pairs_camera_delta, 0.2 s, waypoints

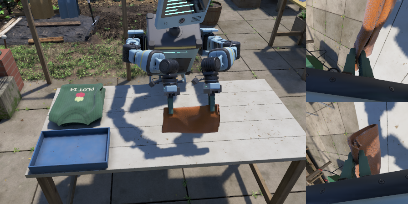R 83 44 1180, 4 100 7, -7 -7 100, 9. L 278 32 1190, 3 100 5, -7 -5 100, 9. Base. Camera 1798, 0 -78 -63

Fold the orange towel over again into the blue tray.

R: position x=+0 y=+0 z=+0 rotation rx=-0.1 ry=+0.2 rz=+0.0 grip=-3 | L: position x=+0 y=+0 z=+0 rotation rx=-0.1 ry=+0.2 rz=+0.0 grip=-4 | base forward=+0 left=+0 turn_left=+0.0
